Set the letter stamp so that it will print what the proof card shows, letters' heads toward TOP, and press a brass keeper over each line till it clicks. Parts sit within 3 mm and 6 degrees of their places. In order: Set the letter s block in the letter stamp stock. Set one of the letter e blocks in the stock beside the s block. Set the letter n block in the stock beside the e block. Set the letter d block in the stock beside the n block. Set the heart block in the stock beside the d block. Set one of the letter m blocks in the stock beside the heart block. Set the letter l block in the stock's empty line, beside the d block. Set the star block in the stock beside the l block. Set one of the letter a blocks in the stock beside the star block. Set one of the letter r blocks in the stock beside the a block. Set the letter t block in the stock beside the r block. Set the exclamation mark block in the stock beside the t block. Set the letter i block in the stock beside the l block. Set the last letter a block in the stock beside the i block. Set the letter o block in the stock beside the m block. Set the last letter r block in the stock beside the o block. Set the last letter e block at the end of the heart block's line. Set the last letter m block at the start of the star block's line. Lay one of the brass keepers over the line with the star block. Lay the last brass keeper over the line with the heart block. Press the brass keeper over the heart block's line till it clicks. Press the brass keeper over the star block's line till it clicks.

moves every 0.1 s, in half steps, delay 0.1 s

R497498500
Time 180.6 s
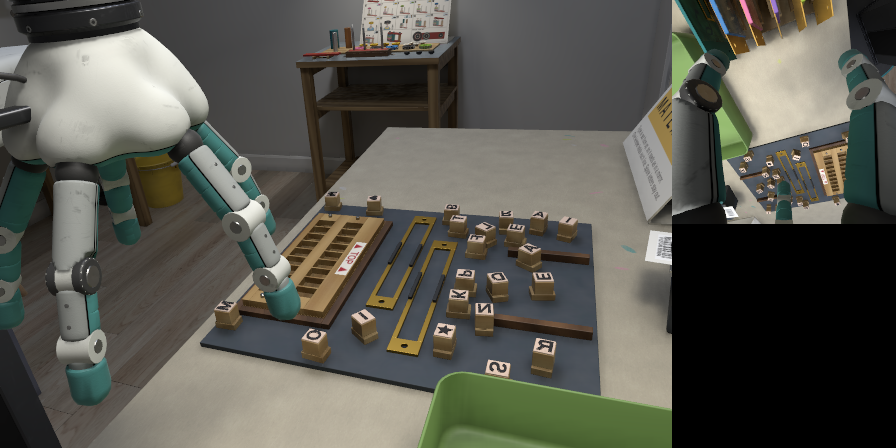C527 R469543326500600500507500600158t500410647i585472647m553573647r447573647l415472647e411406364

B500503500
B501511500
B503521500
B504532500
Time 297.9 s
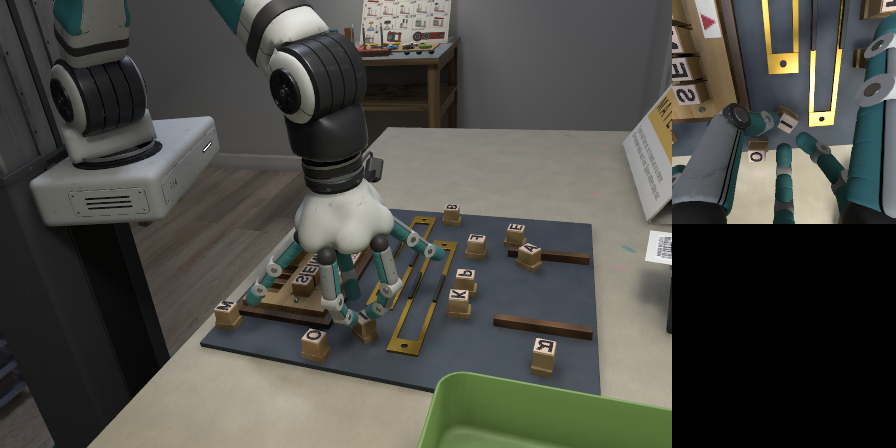C527 R499588378506600504520502402027t500479646i610464632m513517646r487517647l387464629e437465434

R498522501
R498516501
R498510501t500502501i503499497m498498501r503496500
R498504501t500504501m497497501
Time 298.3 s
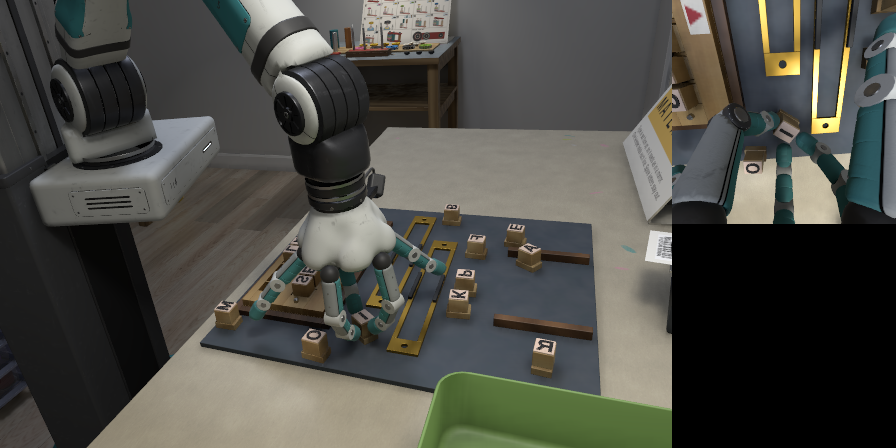C527 R499593378506600504520502402027t500479646i610464632m513517646r487517647l387464629e439466432

R498500501t500504500m497496500
Rt500502499i502499498m499498499r502497499l501500501
Rl502501502
Ri501500499l503501503
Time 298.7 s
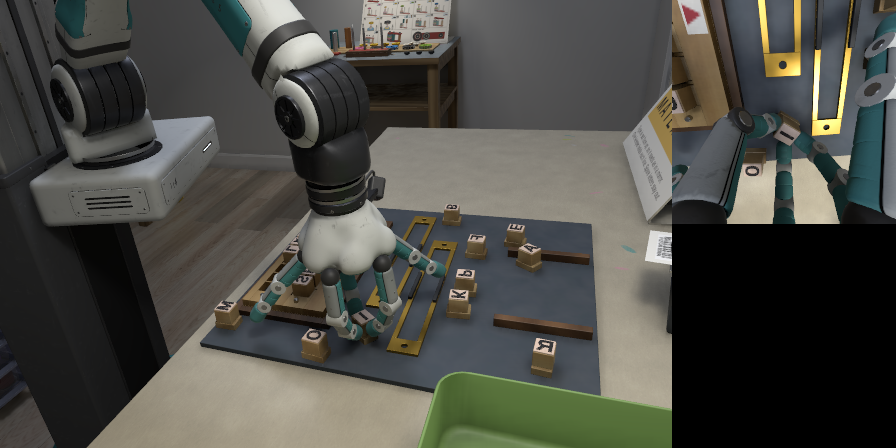C527 R499593378506600504521502402020t500481647i610464632m511515647r490513647l388464629e439467431

hold
Rl502501502
hold
Ri502499498l501500501
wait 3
R497490502
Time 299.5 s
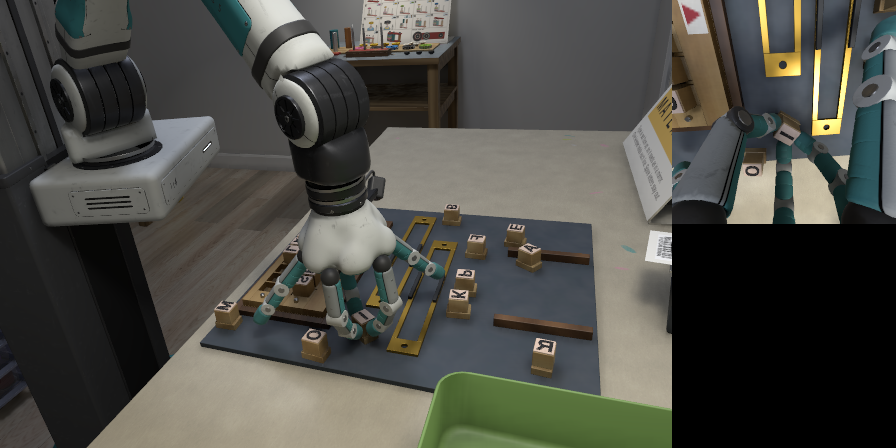C527 R499593378506600504521502402020t500481647i608465634m511515647r491513647l391465633e439467431

R497480502l500500499
R498468501
R497460502500498500500l500500499
R490456513502492499500m499499499l499500500
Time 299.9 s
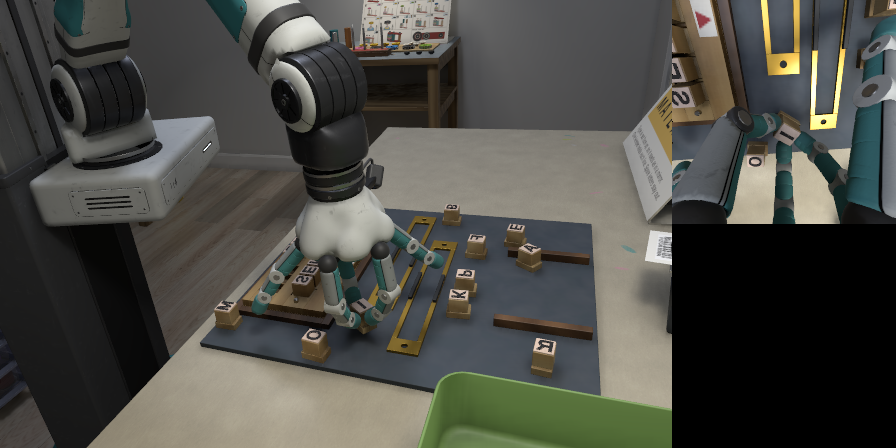C527 R499588378506600504521502402020t500481647i608465634m511515647r491513647l392465633e438465433

R476460528504484499500
R460470547507474500500l501500501
R449480565510464497500l501500500
R437490579513454498500l499500499
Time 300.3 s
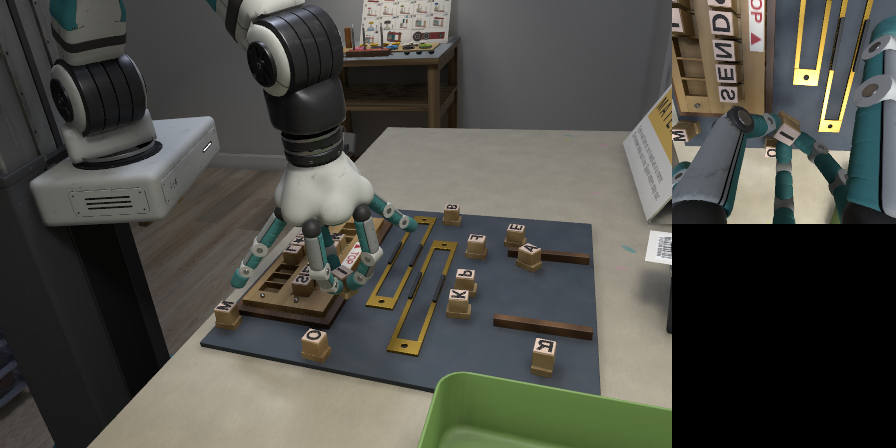C527 R493581386506599508536505407020t500481646i608465634m511516646r491513647l391465633e432460439

R430496587514450499500l499500500
R435502583513452500500
R443506575513458500500
R456508555511468502500l500500499
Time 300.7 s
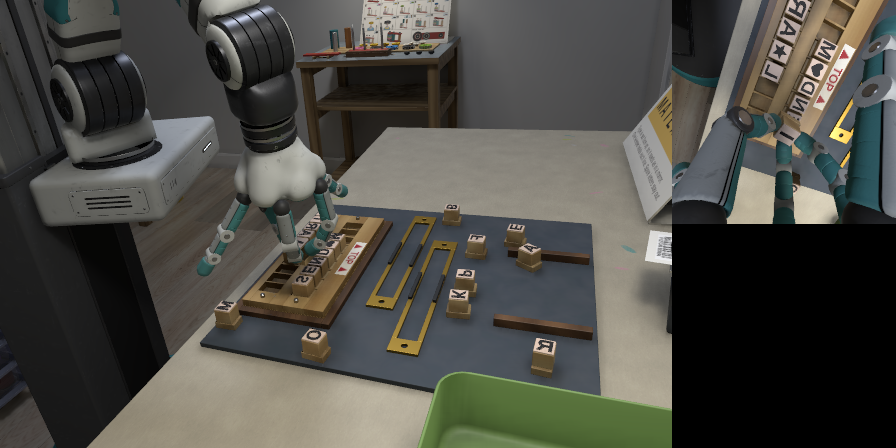C527 R479581404503598519566513426020t500481646i608465634m511516646r491513647l391465633e423455447

R472508536507478502500
R486506518
hold
hold
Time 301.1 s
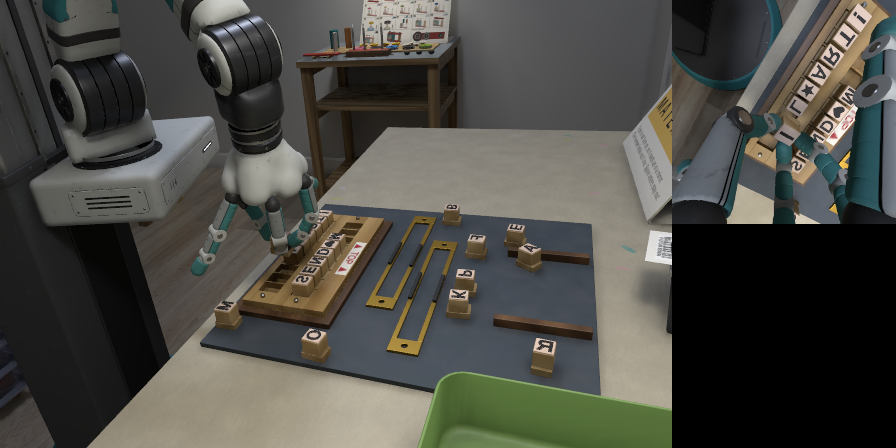C527 R474582411499597523575516436020t500481646i608465634m511516646r491513647l394466635e420454450

hold
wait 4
R502512499500498503500
R502524499500496503500
R502526499
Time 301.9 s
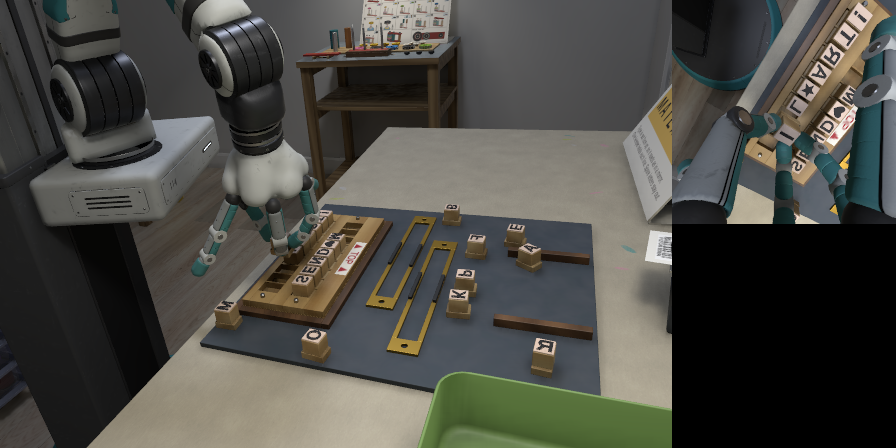C527 R474583411498597523575517436020t500481646i608465634m511516646r491513647l394466635e422454449

R500522500498498501500
R498514501
R498508501
R499504496
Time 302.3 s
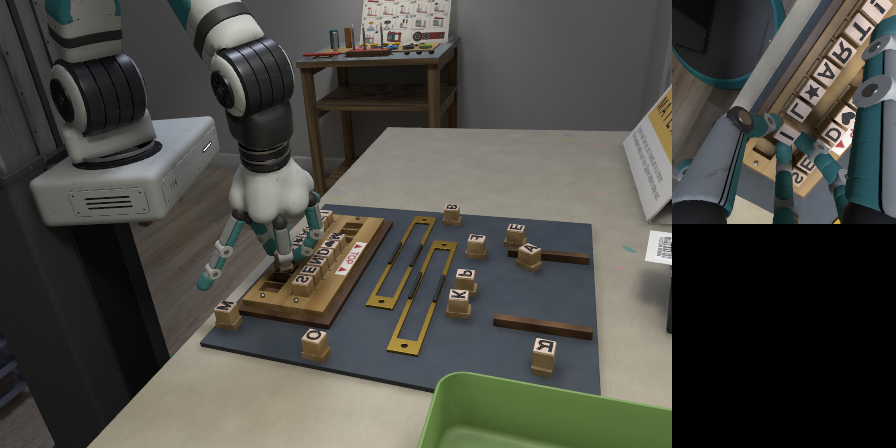C527 R475588411496597523576518437020t500481646i608465634m511516646r491513647l394466635e425456447

R501502494499500498500
R499502498493500498500
R496504505485500496500
R497508510478500494500m500499500
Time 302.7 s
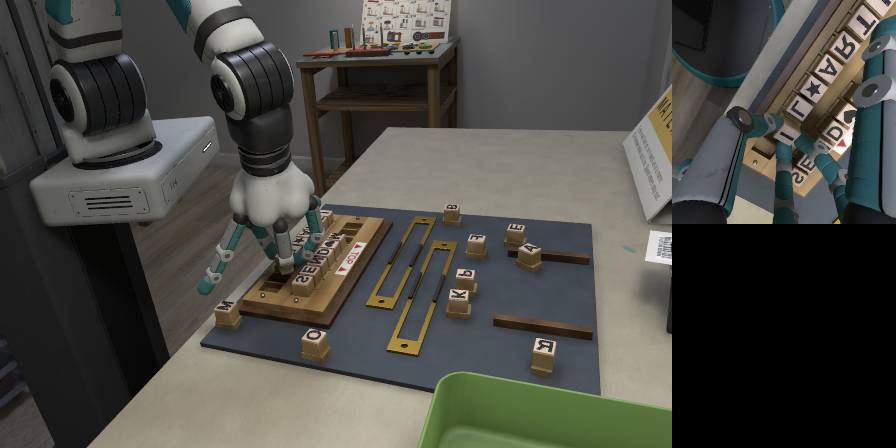C527 R475589410497598521576516437020t500481646i608465634m511516646r491513647l394466635e425456447

R497508512475500493500i502499498l496499497
R498504507485500496500i501500499l499500499
R500500503494500499500t500499500i501500500m500500499r500501500l500500501
Rm500501500r499501500
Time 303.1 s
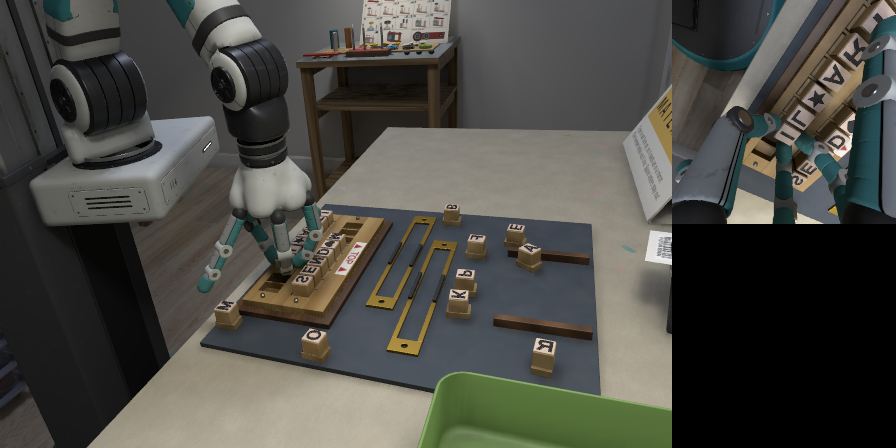C527 R475591412500600506576503436020t500481646i608465634m511516647r491512647l393466635e421454452

Rt500498500i501500499
Ri500500501m501501500r499502500
Rt500498500i498500502m502502500r498502500
Ri502499499r497504500l497499498
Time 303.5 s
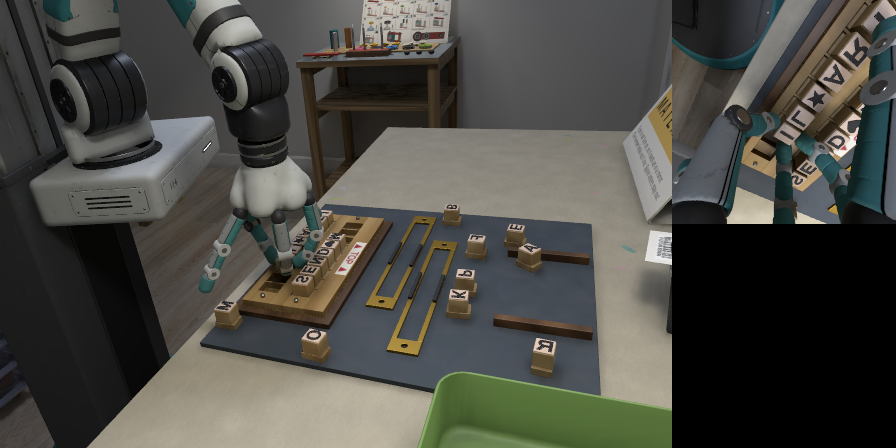C527 R475591412500600505576503436022t500479646i608465633m512517647r490514647l395466636e421454452

Rm501501500l497499497
Ri503499497l497499497
hold
hold
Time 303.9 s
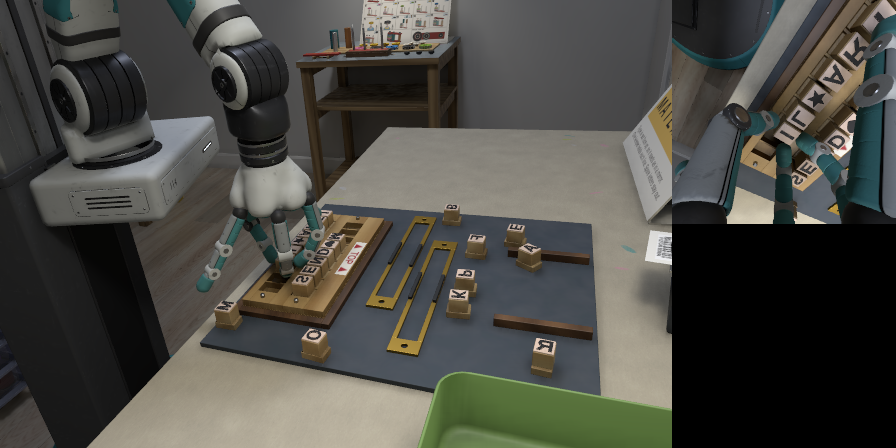C527 R475591412500600505576503436027t500478647i608465633m513517646r487517646l393466635e421454452

R497492500
R497484500
R500476500i504499496
R503470500l496498497
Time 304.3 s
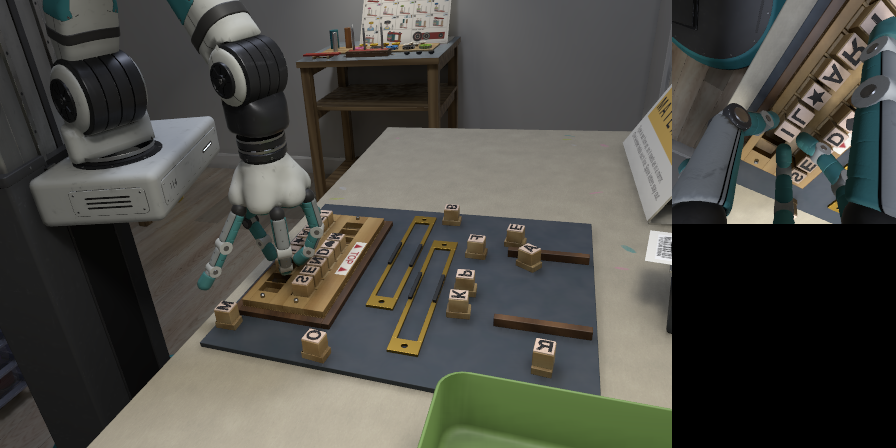C527 R474590412500600505576503436028t500478647i607465634m513518646r487517647l395466636e420453453

R517474500
R534480499
R562488499498498501500l495498495
R585494497497498502500
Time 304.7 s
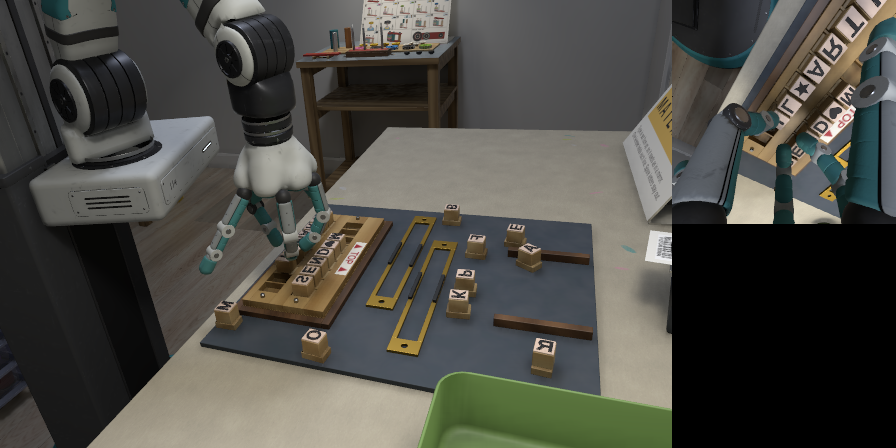C527 R478584412500600505576503436028t500478647i607465634m513518646r487517647l392465633e419453455

R605496497497496502500
R616498496496496501500
R619498496496496501500
R619498496497496502500
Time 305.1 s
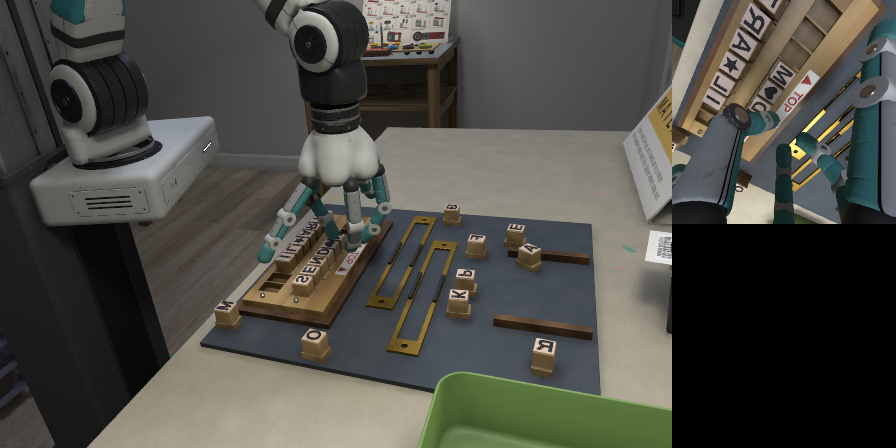C527 R500583411498600502578503437028t500478647i607465634m513518646r487517647l388463629e433457450

R619498496497496502500
R620500498496496501500
R620500498496496498500
R618500497497496500500
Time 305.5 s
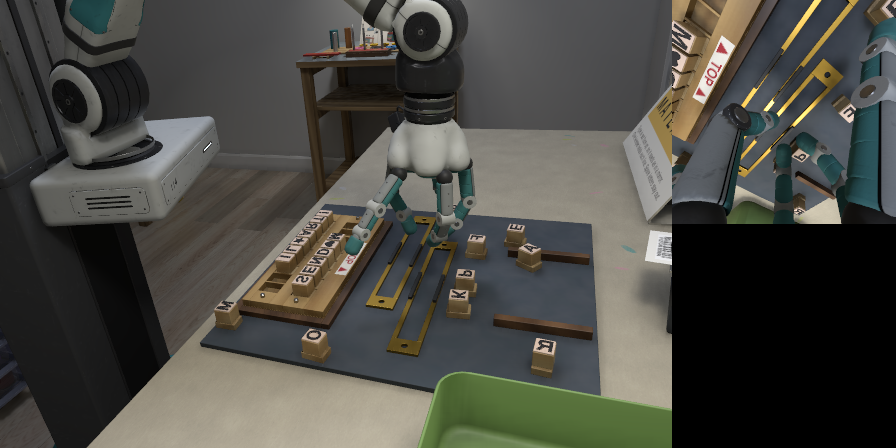C527 R527583410495600499580504440028t500478647i607465634m513518646r487517647l388463629e450467446

R606504496496496501500
R593508498
R570508498497498500500
R546508498
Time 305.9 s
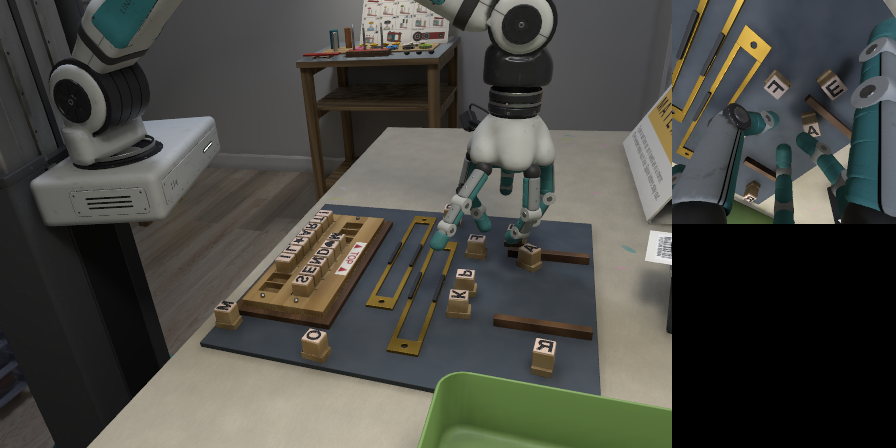C527 R550585409494600497581503442028t500478647i607465634m513518646r487517647l388463629e466482444

R522506499
hold
hold
hold
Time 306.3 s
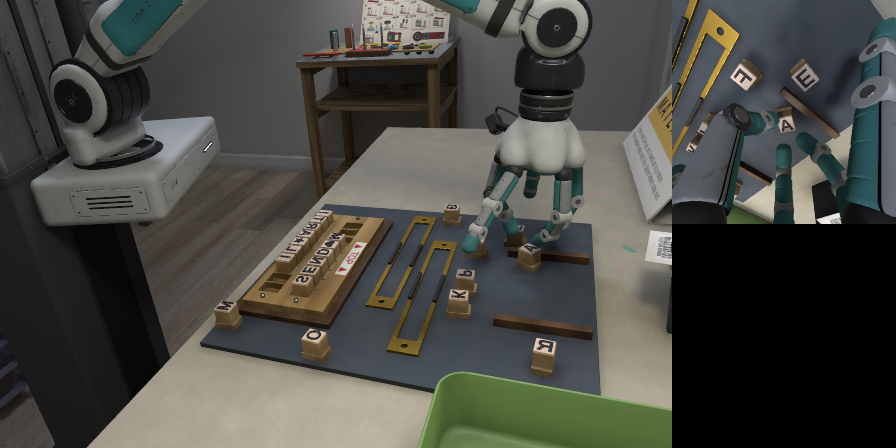C527 R557586409494600496581503442028t500478647i607465634m513518646r487517647l388463629e471487443

R504508502
R511516504
R508522504
R501522502
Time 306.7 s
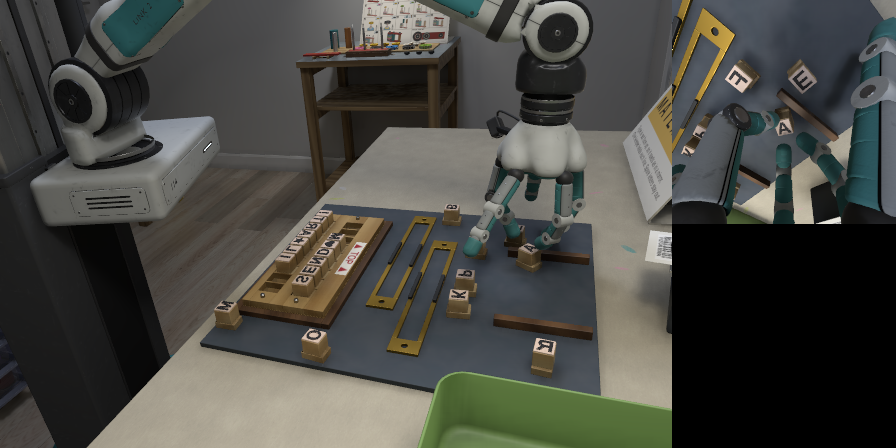C527 R558588410494600496581503442028t500478647i607465634m513518646r487517647l388463629e472489443

R498520501
R498514501t500502500i506498495m499499500r501499500
R499506498t500505500m497496500r503496500
R499502498
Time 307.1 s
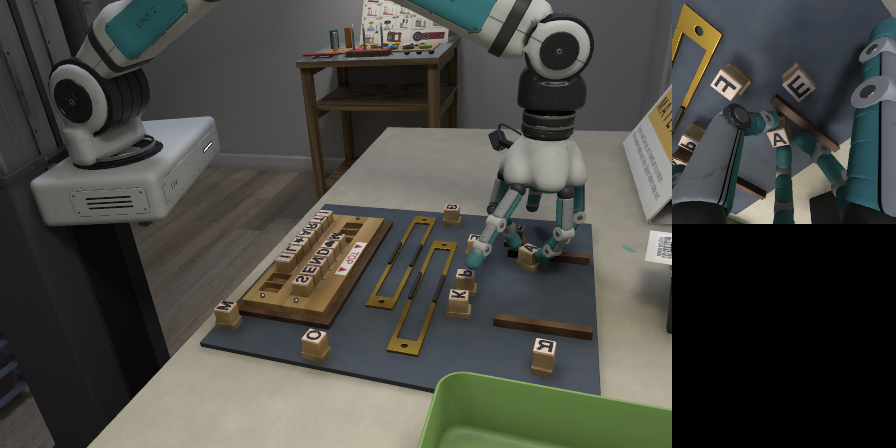C527 R558593410494600496581503442027t500479647i608465634m513518646r487517647l388463629e473491443

Rt500501499m499499499r501499499
R498498501t500501499i501500499l502501502
Rm501501500
Ri499500500r501499500l503501503
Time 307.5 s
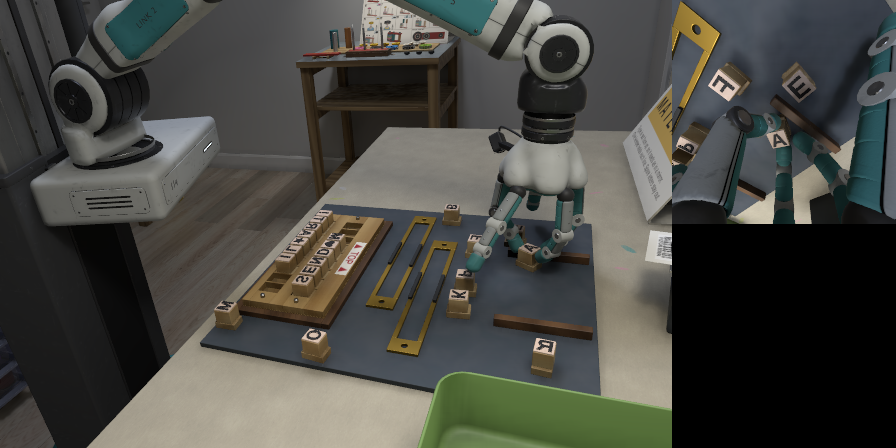C527 R559593410494600496581503442022t500481646i611464631m511515646r489516646l388463629e473491443

Rr501498500
Rm500499500
hold
hold
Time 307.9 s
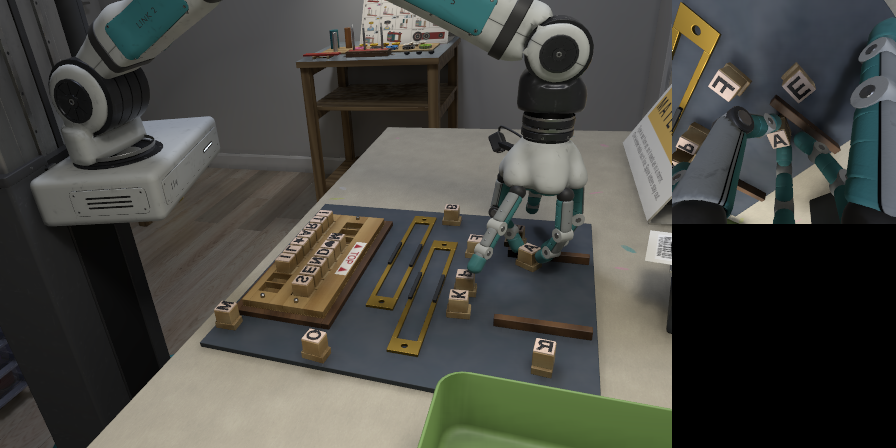C527 R559593410494600496581503442022t500482646i606465635m511515646r489516647l390464632e473491443

R497490500
R497480500
R497468500
R497460500500502500500
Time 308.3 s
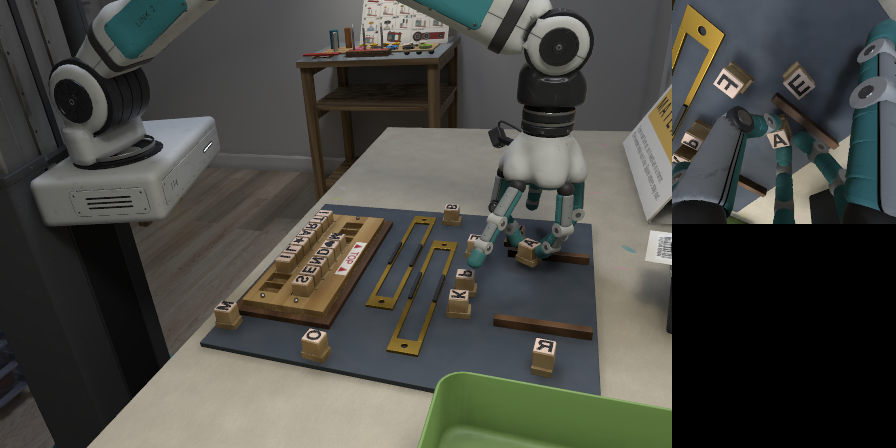C527 R558590410494600496581503442022t500482646i606466635m511515646r489516647l391464632e473490443

R484458499500512500500r500498499
R466460498498528501500
R442470496497548502500
R422480496495566504500
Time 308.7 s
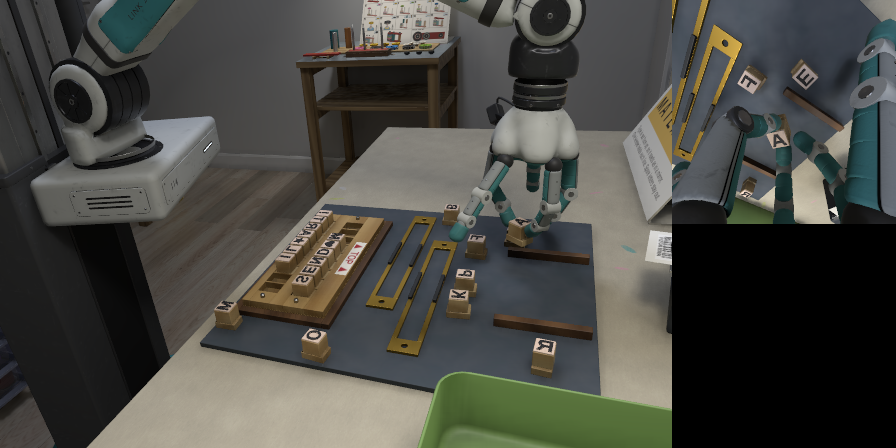C527 R554582410493600496572502431022t500482646i606466635m511515646r489515647l391464632e469485444

R404488494495582504500
R394494491496590505500
R390498492498594507500
R390498492498594507500
